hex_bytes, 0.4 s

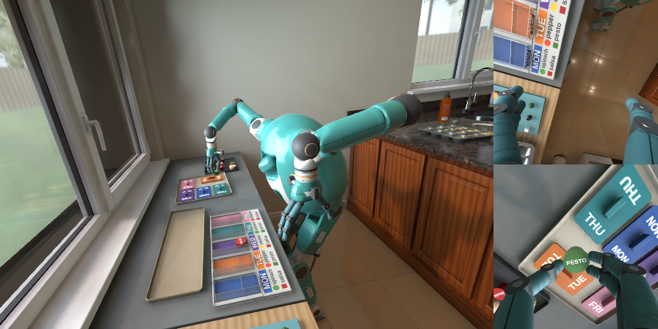R -243 513 1370, -1 100 -1, -48 -2 -88, 33, tips 0 -26 145, 12 26 146, -12 23 146. L 137 412 583, 1 100 -1, 92 -1 39, 126, tips 0 83 141, 12 -82 142, -12 -82 142. Base. Camera 604, -3 34 94, 100 9 0

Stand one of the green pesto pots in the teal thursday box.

B39CAA8307ED7FC822DA1800800800800800800800800800800800800800800800000800800800800800800800800800800800800
